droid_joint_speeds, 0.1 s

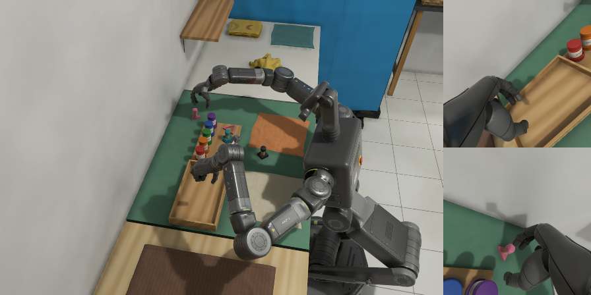R joints 111 26 -80 66 63 -80 49, 723 -177 116, 0 1 -100, 99 -16 -1, 52, tips 15 13 124, 24 80 126, 6 80 125, -10 40 66, -22 40 59. L joints 115 69 -67 120 81 -93 50, 479 291 171, 0 -1 -100, -100 0 0, 38, tips 15 -21 124, 24 -73 125, 6 -74 125, -10 -41 66, -22 -39 59. Torso joints 134. Base. Camera 33 1166 1327, 28 -65 -71, -92 -39 -1

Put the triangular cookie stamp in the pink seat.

[0.07, -0.39, -0.23, -0.78, -0.10, 0.09, 0.20, 0.46, 0.000, 0.000, 0.000, 0.000, 0.000, 0.000, 0.000, 0.000, 0.000, 0.000, 0.000, 0.000, 0.000, 0.000, 0.000, 0.00, 0.00, 0.00, 0.00, 0.00, 0.00, 0.00, 0.61, 0.000, 0.000, 0.000, 0.000, 0.000, 0.000, 0.000, 0.000, 0.000, 0.000, 0.000, 0.000, 0.000, 0.000, 0.000, 0.000, 0.000, 0.000, 0.00]
